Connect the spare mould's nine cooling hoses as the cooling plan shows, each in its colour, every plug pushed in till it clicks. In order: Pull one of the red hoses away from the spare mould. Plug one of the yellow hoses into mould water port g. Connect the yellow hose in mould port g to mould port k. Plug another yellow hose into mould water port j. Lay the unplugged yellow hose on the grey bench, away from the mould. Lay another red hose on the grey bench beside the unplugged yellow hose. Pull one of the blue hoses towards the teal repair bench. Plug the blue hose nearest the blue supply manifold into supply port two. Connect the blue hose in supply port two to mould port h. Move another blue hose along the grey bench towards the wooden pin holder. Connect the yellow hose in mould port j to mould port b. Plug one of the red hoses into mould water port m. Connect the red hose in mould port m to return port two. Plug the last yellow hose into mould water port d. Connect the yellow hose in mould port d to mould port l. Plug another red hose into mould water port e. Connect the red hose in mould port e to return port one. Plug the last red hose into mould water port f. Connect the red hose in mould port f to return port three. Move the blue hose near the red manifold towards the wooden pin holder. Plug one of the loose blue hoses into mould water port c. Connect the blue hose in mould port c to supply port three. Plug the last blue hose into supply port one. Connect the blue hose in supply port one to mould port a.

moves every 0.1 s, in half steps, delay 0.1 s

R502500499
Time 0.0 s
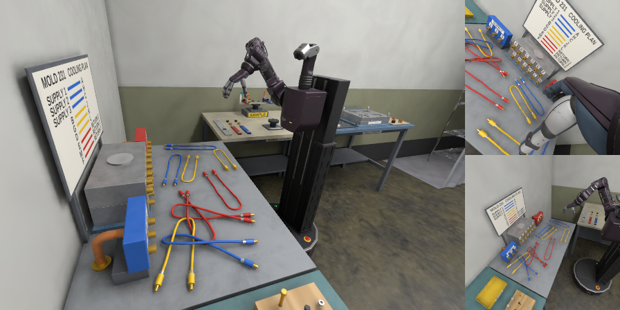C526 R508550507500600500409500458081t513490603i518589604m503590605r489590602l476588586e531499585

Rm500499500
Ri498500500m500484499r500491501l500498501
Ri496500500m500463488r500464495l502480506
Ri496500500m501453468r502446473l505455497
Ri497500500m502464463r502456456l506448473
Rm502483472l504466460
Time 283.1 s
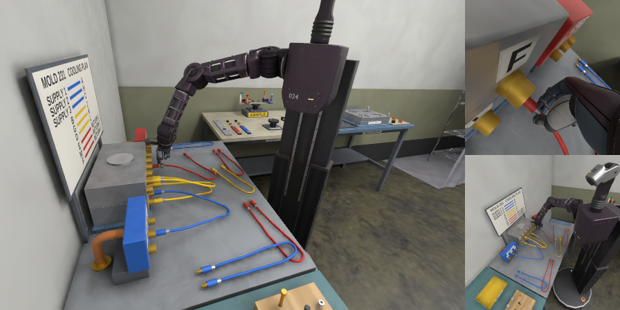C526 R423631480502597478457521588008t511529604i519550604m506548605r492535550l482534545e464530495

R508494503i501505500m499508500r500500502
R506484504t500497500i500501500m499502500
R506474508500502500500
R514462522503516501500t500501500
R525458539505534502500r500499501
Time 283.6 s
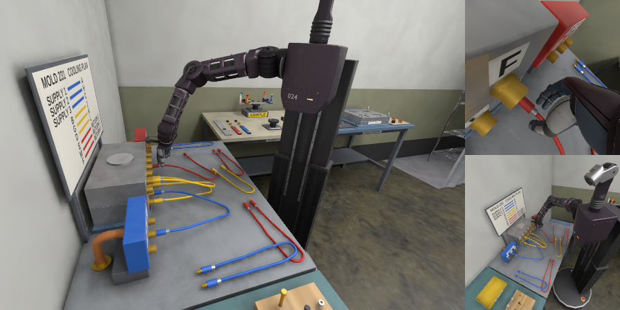C526 R424629481502597478458521588027t513519604i520559605m505559605r492534555l482533550e464528498

R540470559510554502500
R551486570513568501500
R555496575514574498500
R557500574514578496500
R556500576514578496500
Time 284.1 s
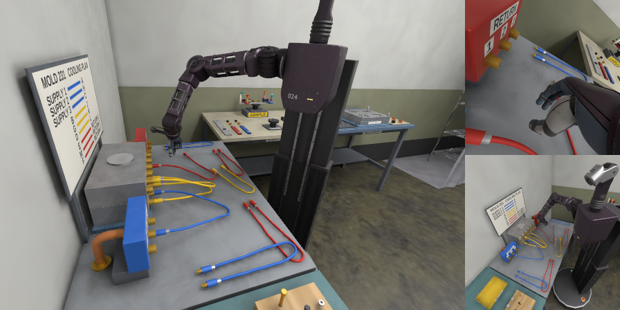C526 R434623497492599488505512599026t513520605i520559605m505559605r492533556l482533550e466523507

R556502576513578495500
R553510575513576490500
R548520569512570488500
R533530547511550491500e497534473
R520534526510530492500
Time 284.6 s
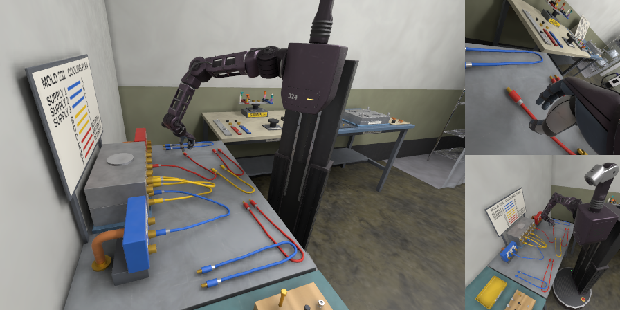C526 R448625517496600505568499573026t513520605i520559605m505559605r492533556l482533550e467526510

R508522510506512493500
hold
R502500499500500500500
hold
hold
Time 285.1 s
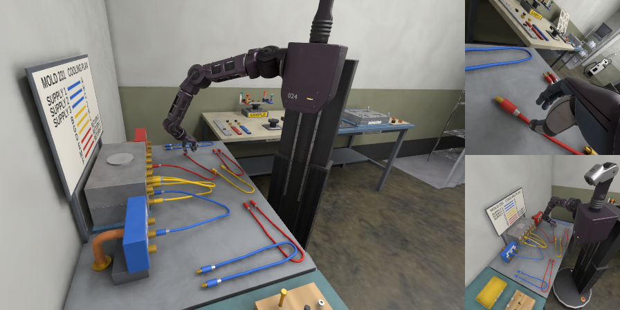C526 R450630521502600510577493563026t513520605i520559605m505559605r492533556l482533550e467532504

R493514509500498500500
R484528520500496500500
R485534517501496502500
R493530509
R499526503
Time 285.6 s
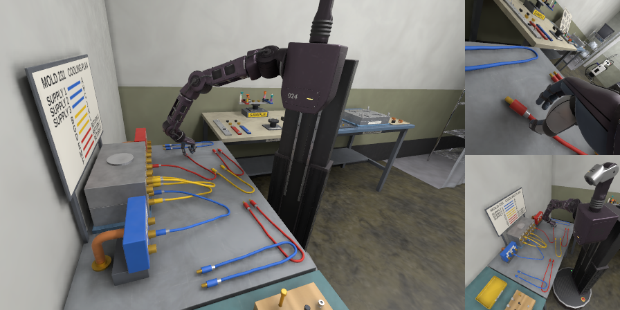C526 R448635524501600510576493564026t513520605i520559605m505559605r492533556l482533550e468538501

R502522499500498500500
R502514499
hold
hold
R504504498
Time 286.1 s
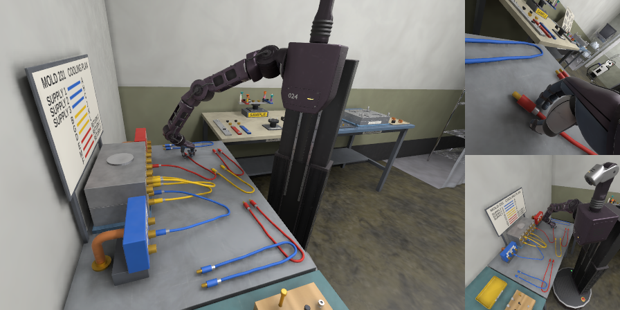C526 R447640524501600509576493565026t513520605i520559605m505559605r492533556l482533550e470545498

Rt500505500i500495500m500495500
R504506498
Ri500495500m500495500
Rt500505500i500495500m500495500
Rt500505500i500495500m500495500
Rt500506500i500495500m500495500
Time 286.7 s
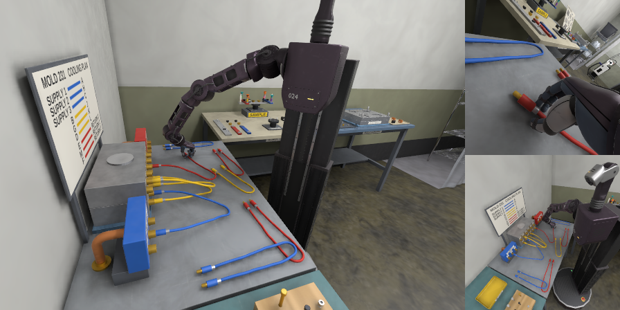C526 R447640524500600509576494565018t513523605i520553605m505553605r492533556l482533550e470545498

Rt500507500i500494500m500495500
Rt500508499i500494500m500495500
Rt500509499i500494500m500495500
Rt500510499i499495500m500495500
Rt500509499i499498499m500495500
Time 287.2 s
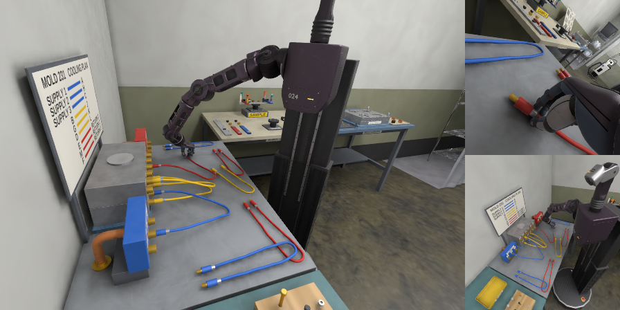C526 R447640524500600509576494565009t512524606i521545606m505545606r492533556l482533550e470545498

Rt500506499m500494500
Rt501514497i499494498m500496498
Rt502524493i498490496m499493495r500500498l500501498
Rt503533488i496486494m499489493l501500498
Rt504534486i495486494m499488492r500500497
